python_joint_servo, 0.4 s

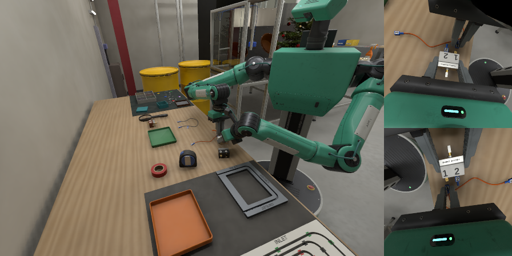R joints 34 64 -35 135 75 -102 -3, 405 -306 28, 4 5 -100, 87 -50 1, 9. L joints 49 -8 -57 83 -106 84 -48, 450 -263 22, -35 -60 -72, -86 51 0, 45. Torso joints 546. Camera 1108 10 479, -72 -50 -48, -55 83 -4
right.servo_j([0.593, 1.124, -0.615, 2.351, 1.316, -1.782, -0.048])
right.gripper.move(0.009)
left.servo_j([0.863, -0.139, -1.002, 1.449, -1.847, 1.471, -0.830])
left.gripper.move(0.045)
torso.move(0.546)

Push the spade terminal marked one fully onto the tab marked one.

right.servo_j([0.615, 1.089, -0.629, 2.336, 1.305, -1.804, -0.040])
right.gripper.move(0.000)
left.servo_j([0.863, -0.142, -1.003, 1.447, -1.849, 1.469, -0.829])
left.gripper.move(0.031)
